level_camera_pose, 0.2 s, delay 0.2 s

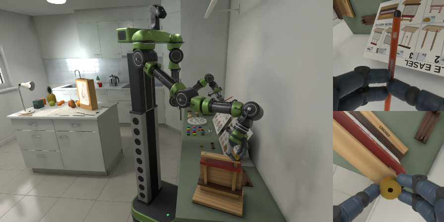R 316 491 762, 9 97 21, 90 -17 40, 19, tips 0 -18 145, 12 19 146, -12 18 146. L 453 424 1455, 30 69 -66, 51 47 72, 0, tips 0 7 128, 12 -7 130, -12 -7 130. Base. Camera 1618, -1 32 95, 100 3 0
R579623440509597521590483540019t500500500i500500500m500500500 L613606614530569434551547572000t500500500i500500500m500500500 B500500500

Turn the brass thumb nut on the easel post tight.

R579622440509597521547477586027t500497500i500503500m500504500 Lt500492498i500518482m500518482
